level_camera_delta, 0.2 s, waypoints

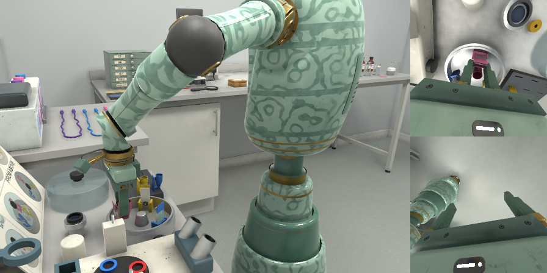R 351 193 1578, 0 100 0, 41 0 91, 110. L -196 411 660, -1 100 -1, -48 0 88, 25. Base. Camera 483, 0 33 94, 100 -1 0

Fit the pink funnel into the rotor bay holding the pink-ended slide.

R500500500 L500505500500500500497 B500500500
